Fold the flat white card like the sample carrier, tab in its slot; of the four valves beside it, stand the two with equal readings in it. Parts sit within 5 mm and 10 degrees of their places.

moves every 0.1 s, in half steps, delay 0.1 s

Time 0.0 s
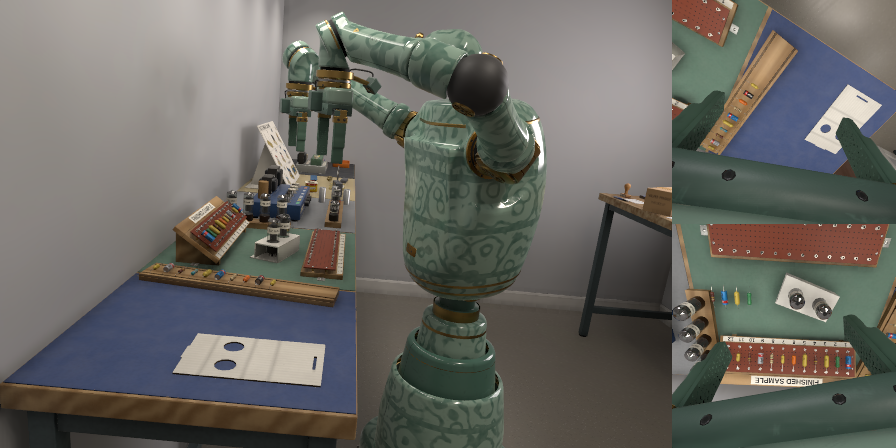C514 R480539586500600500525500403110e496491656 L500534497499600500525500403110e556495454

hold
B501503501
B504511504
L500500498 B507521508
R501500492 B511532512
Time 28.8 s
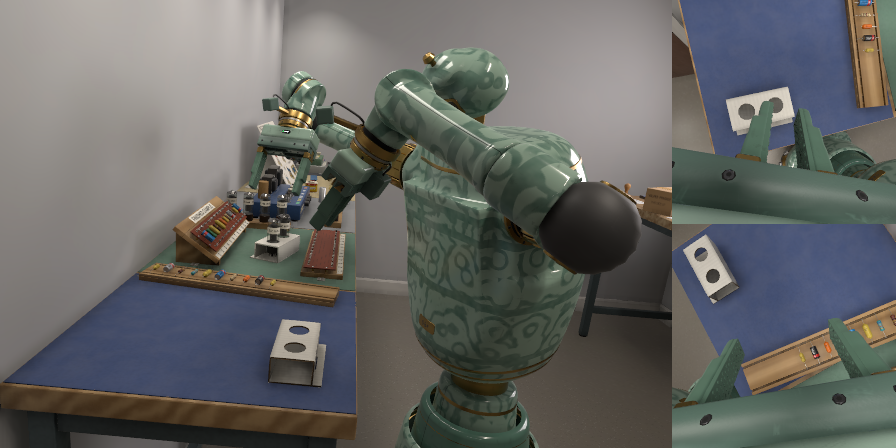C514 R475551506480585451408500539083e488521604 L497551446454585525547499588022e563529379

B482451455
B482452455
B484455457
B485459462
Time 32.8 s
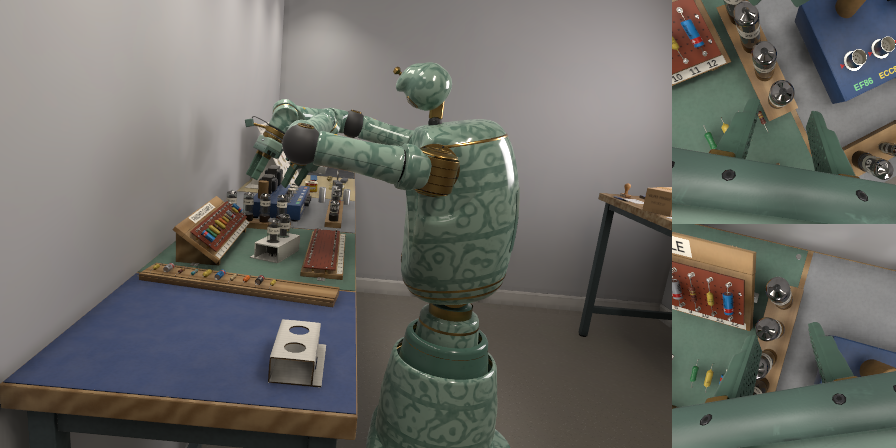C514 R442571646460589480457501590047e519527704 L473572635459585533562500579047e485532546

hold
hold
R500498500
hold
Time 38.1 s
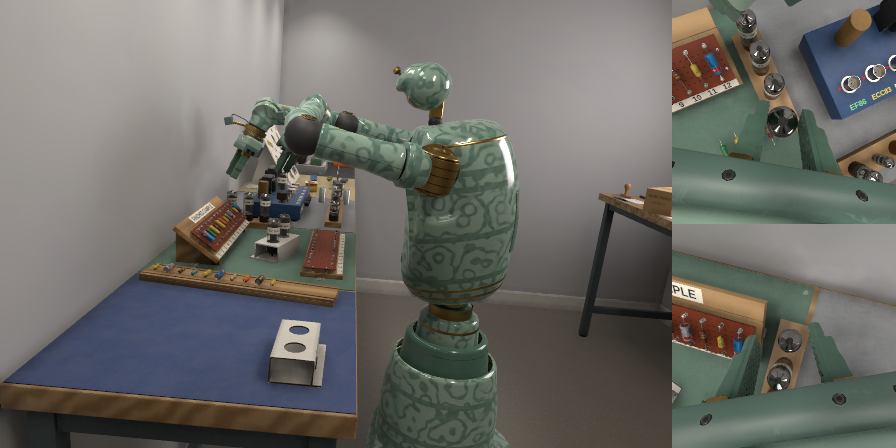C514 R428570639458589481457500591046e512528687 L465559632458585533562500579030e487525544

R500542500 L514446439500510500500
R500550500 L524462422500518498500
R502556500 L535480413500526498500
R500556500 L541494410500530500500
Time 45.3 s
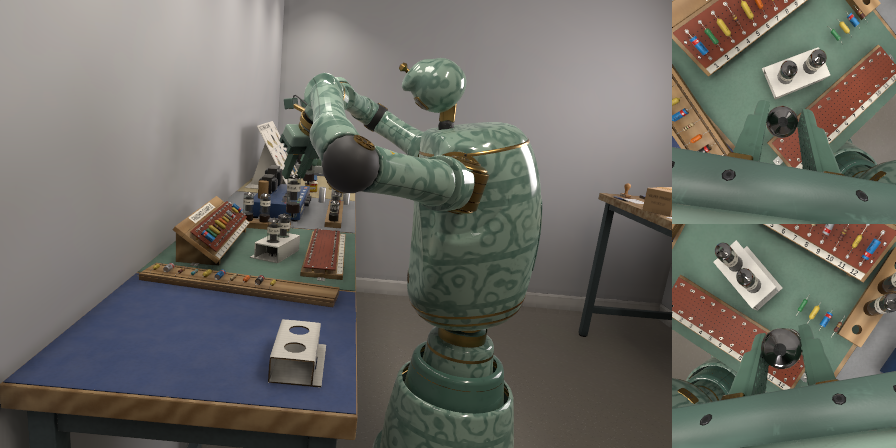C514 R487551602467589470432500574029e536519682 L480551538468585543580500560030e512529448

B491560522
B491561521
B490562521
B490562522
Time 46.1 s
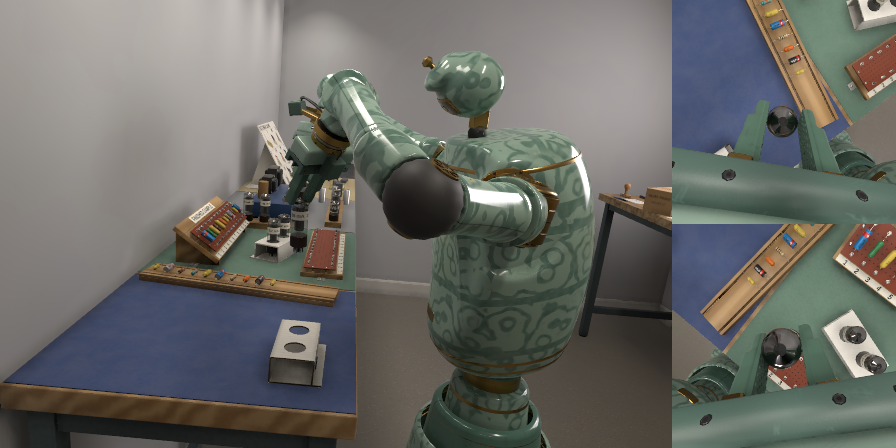C514 R487551535471589466424500565029e526519621 L489551471463585538572500570030e532530386

B492554519
B493551518
B493547516
B493543515
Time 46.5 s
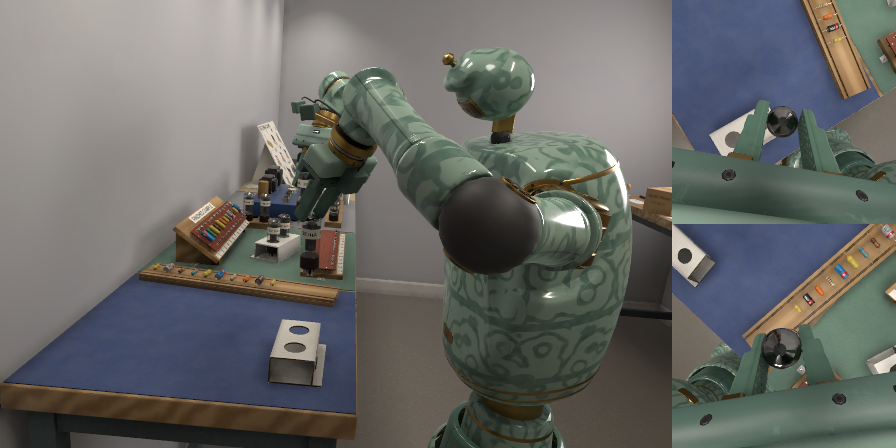C514 R490551507473589465420500560029e524519595 L495551443461585536568500573030e543530361

B494538513
L502498502 B496533512
R500498502498500500500 B496528510
B497523508
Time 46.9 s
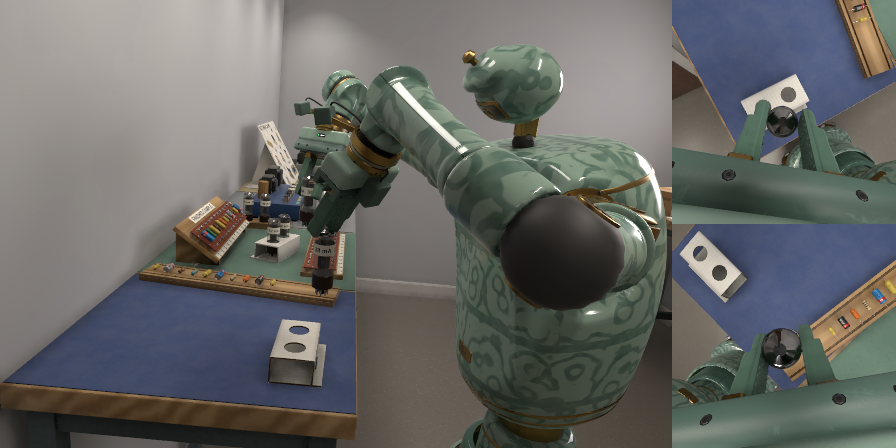C514 R493551489474589463418500557029e524519577 L501551425460585535565500576030e551530344

B498517506
B499511504
B499506502
hold
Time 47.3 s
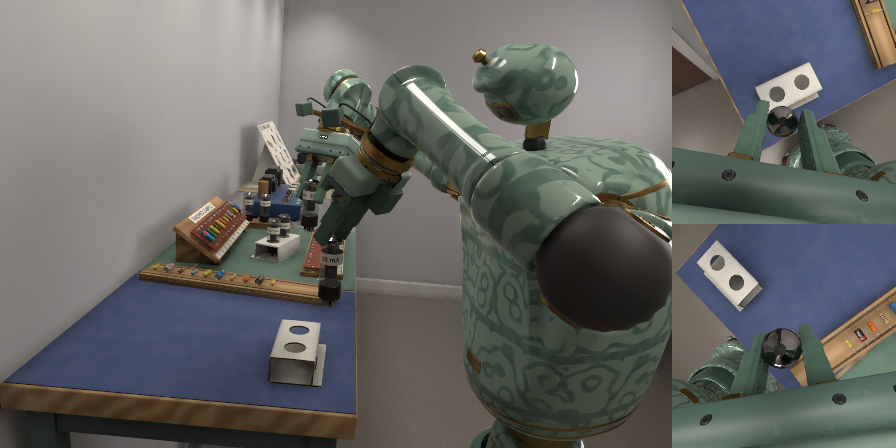C514 R494551482475589463417500556029e524519571 L503551418459585534564500577030e554530338

R502500502
hold
hold
hold
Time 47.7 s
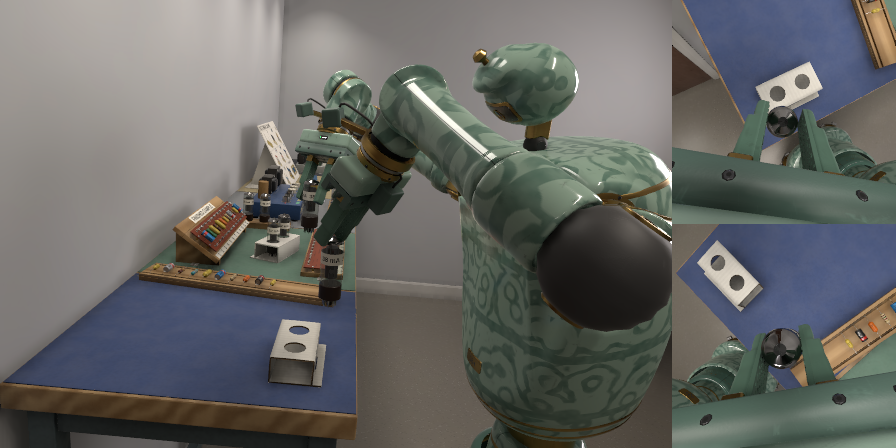C514 R494551482475589462417500556029e524519571 L503551418459585534564500577030e554529338

hold
R506508477 L496502502500508500500
R511518449500498500500 L490506501500518500500
R514528421500496500500 L484510498500528500500
R518534405500496500500 L482516500502534500500
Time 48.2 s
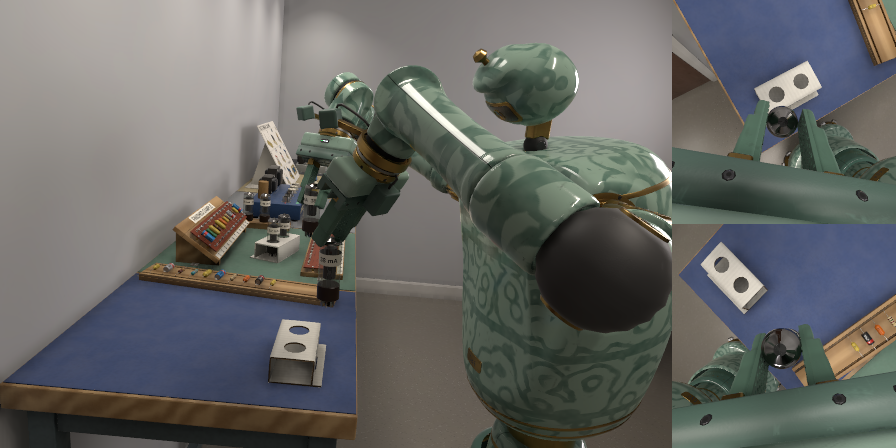C514 R495554475475589462417500556029e518519564 L501552418462585537571500571030e553531338

R520544403500496502500 L482532502502536500500
R517554409 L486546501500532500500
R515562429498498500500 L490550501500522500500
R511566451498498500500 L494546501500512500500
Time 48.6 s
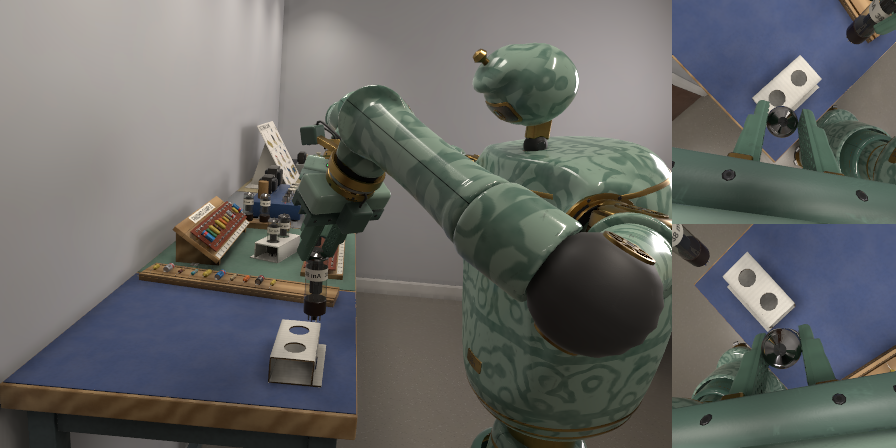C514 R499564456475589462416500554029e509521547 L498560418473585545586500551030e552537338

R507558471 L498538500500506502500
R506542482 L500528500500504502500
R505522490
L500502500
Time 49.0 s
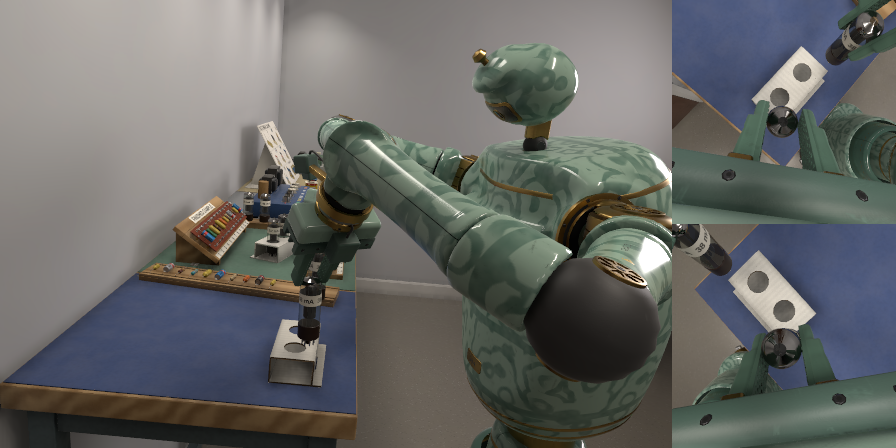C514 R500575450476589462415500553029e507526542 L497567418475585547588500547030e553540338

hold
hold
R489504485500498500500 L494504518
R479510470 L484510535
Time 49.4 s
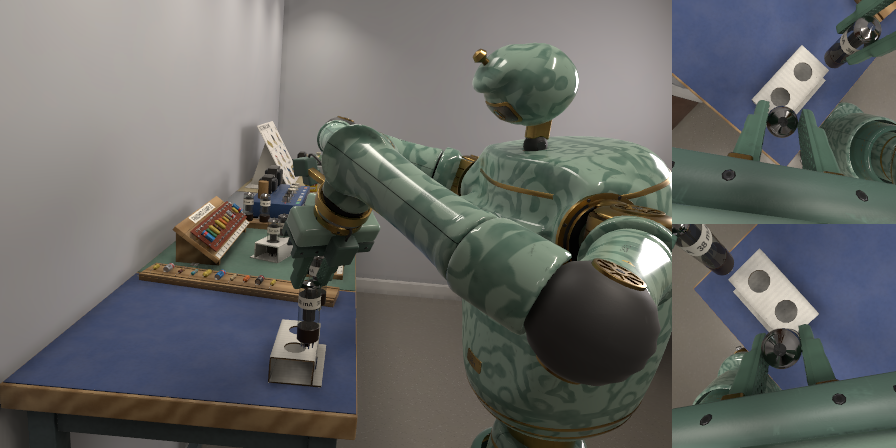C514 R500576448476589461415500553029e506526541 L496568420475585547588500547030e552540338

R474514463 L480514542
R475514465 L482516538500500498500
R486520477500500502500 L489520527
R495526489 L497526514
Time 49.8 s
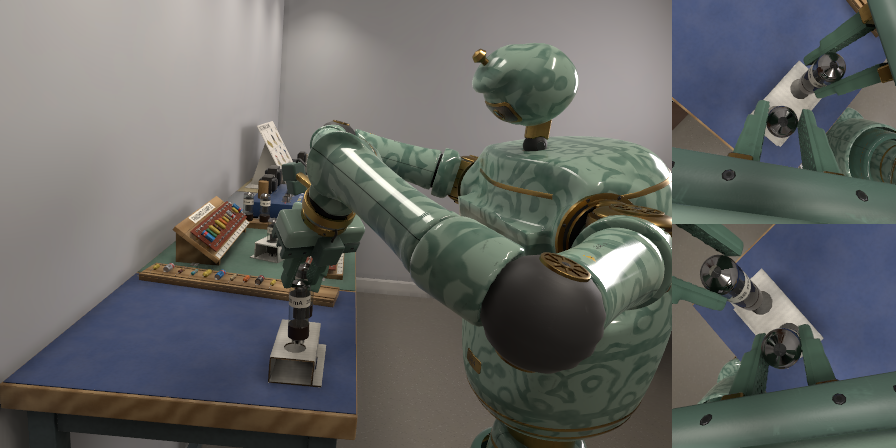C514 R495580441476589462415500552029e504529534 L492572427476585547588499547030e545542344

R498524498 L500524504
R500518500 L502520500
R502516500 L502516500
R502514500 L502514500
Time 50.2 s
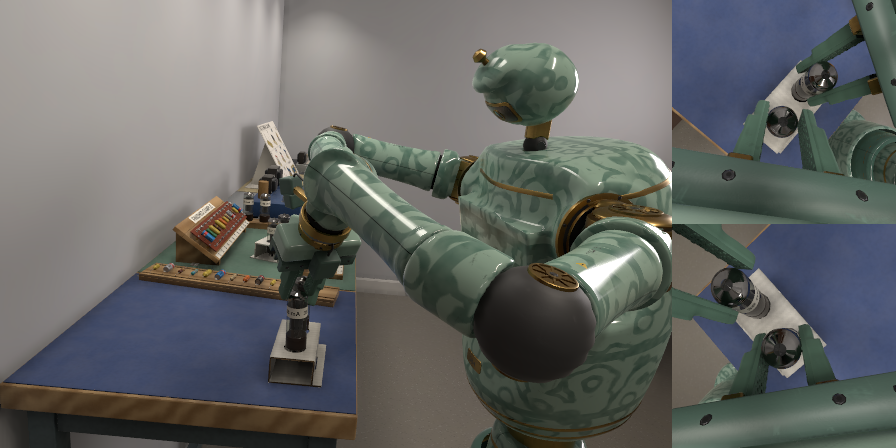C514 R494584441476589461415500553029e504532534 L492577428476585547588500547030e545544344

R502508500
hold
hold
R502506500 L500508500
R502514500 L500516500
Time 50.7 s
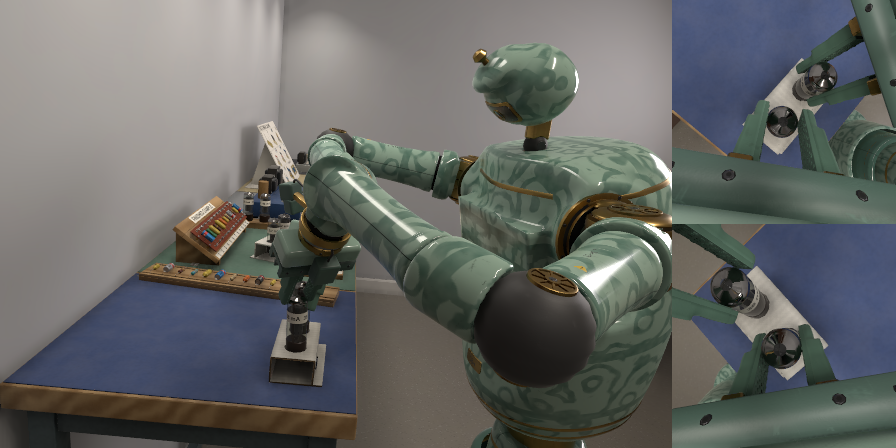C514 R494586441476589461415500553029e504533534 L492578428476585547588500547030e545545344

R500520500e500502500 L502520500
R502520500e500502500 L502518500
R502518500e498510498 L502518500
R502516502 L500516500
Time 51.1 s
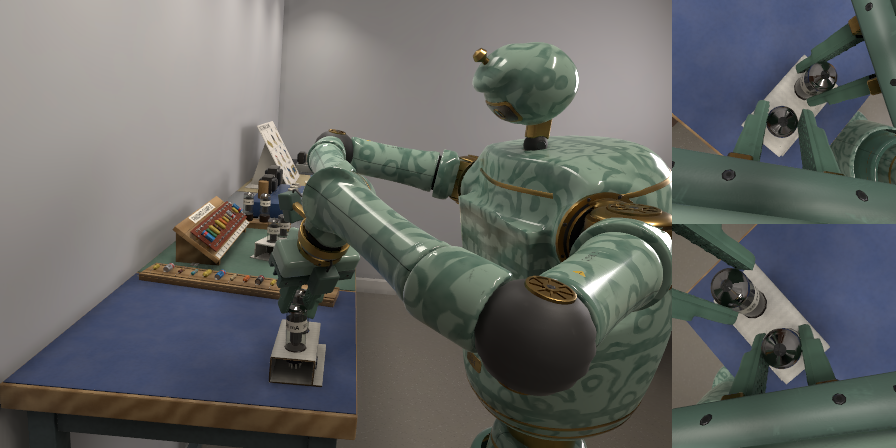C514 R494590441476589461415500553029e503534534 L492582428476585547588499547030e545547343

R500510502 L500510500
hold
hold
R500502500
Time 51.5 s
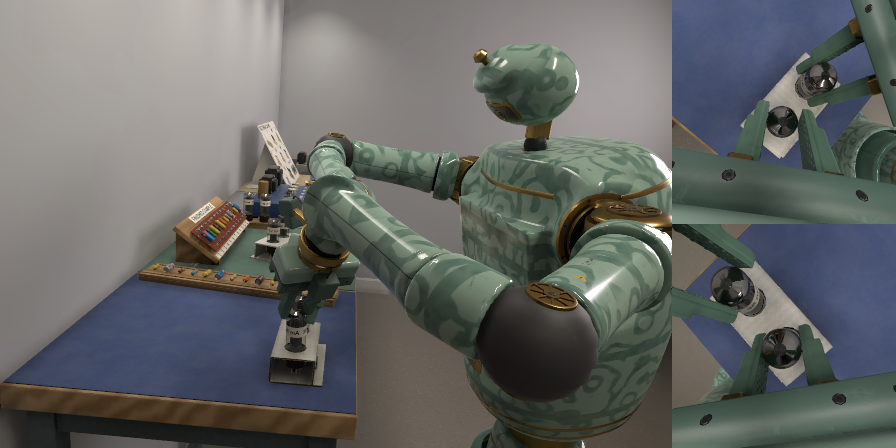C514 R494591441476589461415500553029e503535534 L492583428475585547588500547030e546548343

R500500500500500500500 L500500500500500500500
hold
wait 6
R500498500500500500514 L500498500500500500513
hold
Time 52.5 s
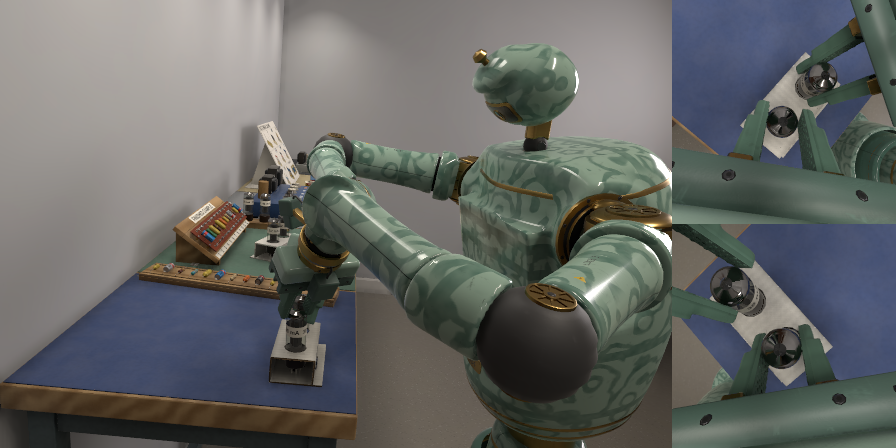C514 R494591441476589461415500553040e503535534 L492583428476585547588499547042e546548343

hold
R502500500 L502500500
hold
hold
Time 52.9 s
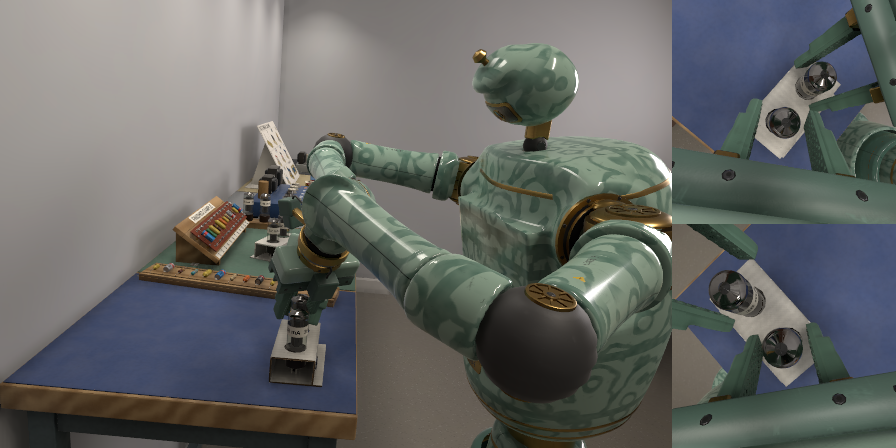C514 R494591441476589461415500553043e503535534 L492583428475585547588499547043e546548343

hold
R507480509 L507482491
R512460517502500500500 L512466479
R516442526 L517446472
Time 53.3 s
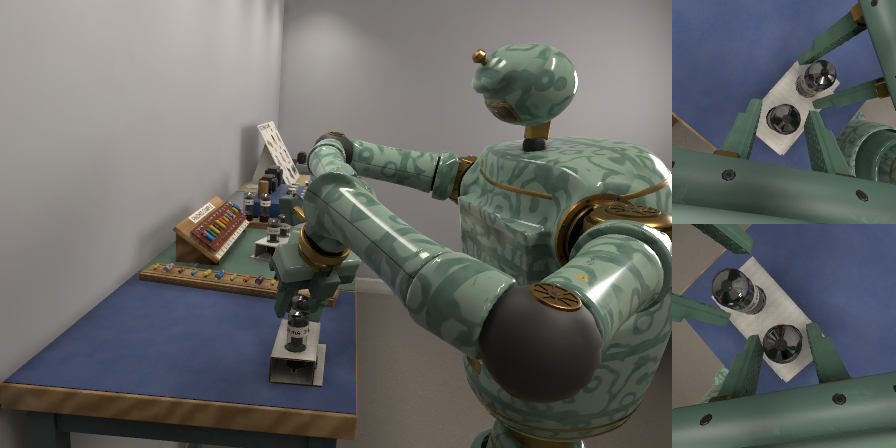C514 R495588443476589461415500553043e504532536 L493580426475585547588500547043e547546342

R519432528 L520436466
R519424530 L520428464
R521422530 L522424464
R519426528 L520428466
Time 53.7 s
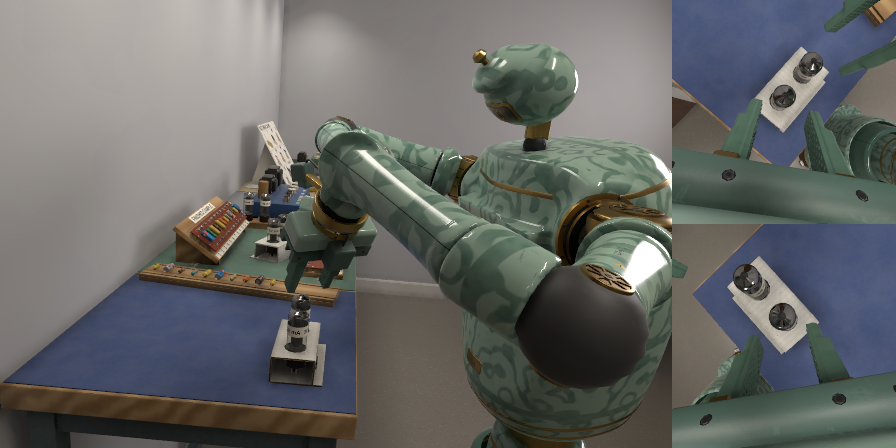C514 R499572449476589462415499553043e507524542 L497565418475585547588500547043e553540338

R516434524 L517438472
R512448519 L512452477
R509464513 L510466485
R505480507 L505480492
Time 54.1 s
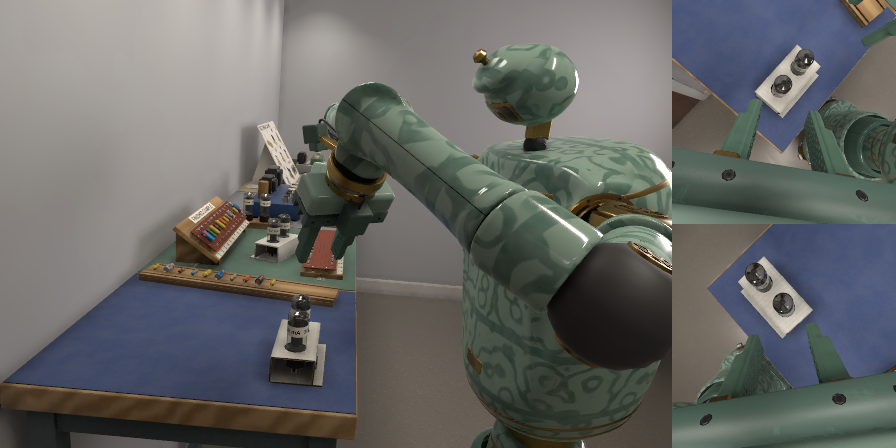C514 R502561453476589462415499552043e510518546 L500555413475585547588499547043e556535336

hold
L500500500
hold
hold
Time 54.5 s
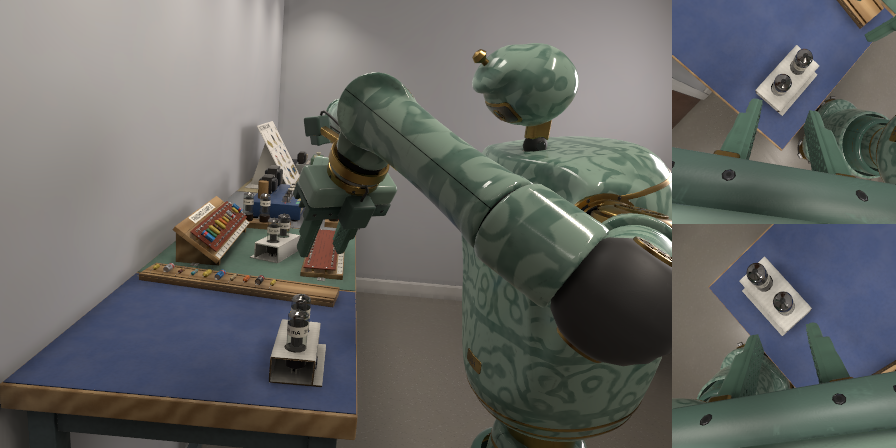C514 R502560453476589462415499553043e510517546 L500554413475585547588499547043e556535336

hold
hold
hold
hold
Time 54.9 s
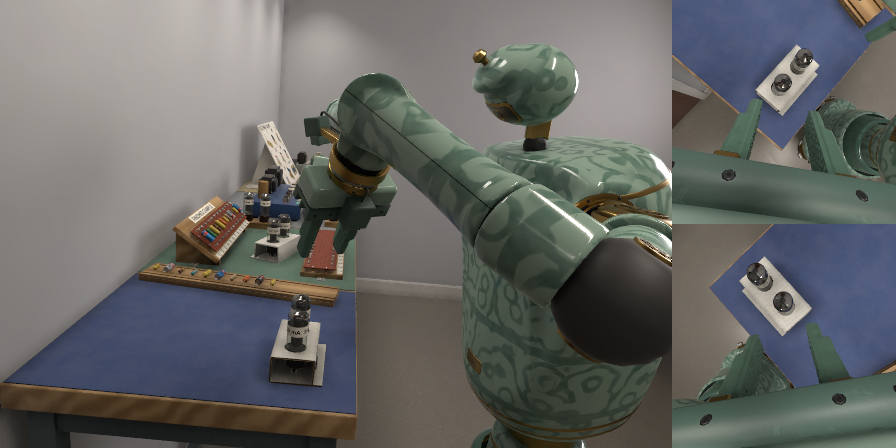C514 R502560453476589462415499553043e510517546 L500554412475585547588499547043e556535336

hold
hold
hold
hold
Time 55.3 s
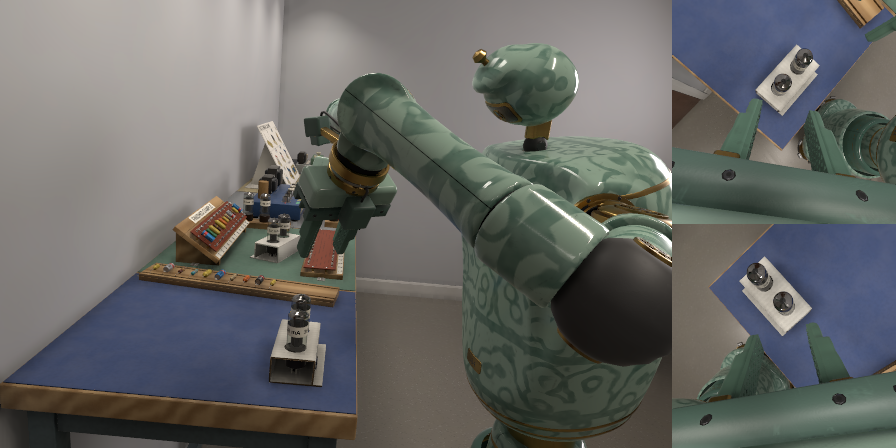C514 R502560453476589462415499553043e510517546 L500554413475585547588499547043e556535336

done
